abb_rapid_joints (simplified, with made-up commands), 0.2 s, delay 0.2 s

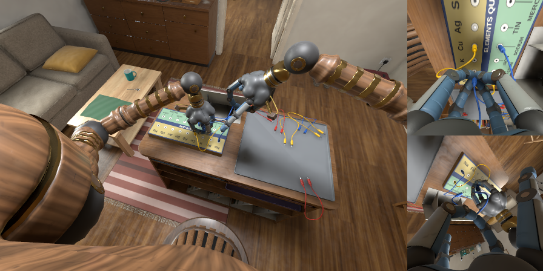R joints 38 82 -85 116 89 -66 -8, 599 59 306, 4 53 -85, 8 84 53, 0, tips 0 -8 164, 129 0 171, 0 7 164, -115 0 177. L joints 58 53 -88 117 63 -98 -80, 580 171 111, 0 -20 -98, 69 71 -14, 5, tips 0 12 178, 14 0 178, 1 -13 179, -11 0 178. Torso joints 380. Base. Camera 105 23 812, 52 17 -83, 31 -95 0
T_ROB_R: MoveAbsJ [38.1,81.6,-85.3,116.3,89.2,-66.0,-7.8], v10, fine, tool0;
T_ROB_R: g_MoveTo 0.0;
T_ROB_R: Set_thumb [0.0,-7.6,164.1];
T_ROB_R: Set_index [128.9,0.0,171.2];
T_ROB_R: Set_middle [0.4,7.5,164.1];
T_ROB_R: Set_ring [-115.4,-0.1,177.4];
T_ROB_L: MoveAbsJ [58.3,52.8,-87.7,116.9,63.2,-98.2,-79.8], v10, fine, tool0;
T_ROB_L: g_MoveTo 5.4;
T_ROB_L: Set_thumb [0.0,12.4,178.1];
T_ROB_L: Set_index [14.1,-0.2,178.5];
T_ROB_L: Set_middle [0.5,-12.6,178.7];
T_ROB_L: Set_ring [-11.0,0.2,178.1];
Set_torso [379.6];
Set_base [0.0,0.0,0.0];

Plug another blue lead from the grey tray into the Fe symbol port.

T_ROB_R: MoveAbsJ [40.9,77.1,-87.4,115.1,89.8,-64.8,-18.5], v100, fine, tool0;
T_ROB_R: g_MoveTo 0.6;
T_ROB_R: Set_thumb [0.0,-0.9,158.8];
T_ROB_R: Set_index [129.1,0.0,171.1];
T_ROB_R: Set_middle [0.1,-2.2,156.8];
T_ROB_R: Set_ring [-115.8,-0.1,177.3];
T_ROB_L: MoveAbsJ [56.4,51.9,-90.1,114.9,60.3,-97.4,-79.7], v100, fine, tool0;
T_ROB_L: g_MoveTo 0.0;
T_ROB_L: Set_thumb [0.0,-6.3,166.4];
T_ROB_L: Set_index [-13.9,-0.1,159.4];
T_ROB_L: Set_middle [0.4,15.7,159.2];
T_ROB_L: Set_ring [16.0,0.1,159.1];
Set_base [0.1,-0.1,0.0];
